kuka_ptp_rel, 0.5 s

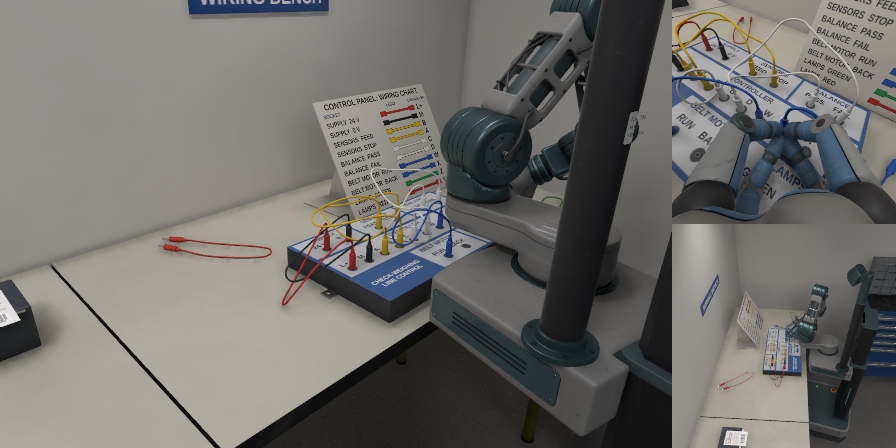R joints -11 113 32 136 -49 51 12, 381 -87 899, 60 56 -57, 27 -81 -51, 5, tips 0 -15 155, 13 0 155, 0 10 153, -9 0 153. Torso joints 579. Base. Camera -371 663 1317, 79 -46 -41, -50 -86 0

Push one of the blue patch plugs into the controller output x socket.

PTP_REL {A1 -0.58, A2 -0.02, A3 -1.54, A4 0.49, A5 1.58, A6 -0.60, A7 1.38}
GRIP(0.0)
